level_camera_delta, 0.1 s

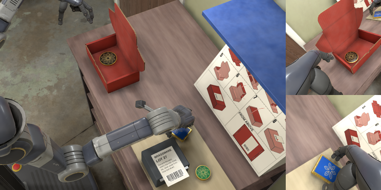R 120 1081 563, 4 100 -3, 62 0 78, 71, tips 15 4 125, 24 90 125, 6 91 125, -10 40 66, -21 39 60. L -263 971 968, 3 97 -25, -99 0 -12, 96, tips 15 12 123, 23 -106 124, 6 -106 125, -10 -40 66, -22 -39 59. Base. Camera 1878, 0 84 54, 100 0 0

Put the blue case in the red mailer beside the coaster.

R500512500501500500501t500500500i500500500m500500500r499500500l500500500 L500500500500500500500t500500501i500500500m500500500r500500500l500500499 B500500500
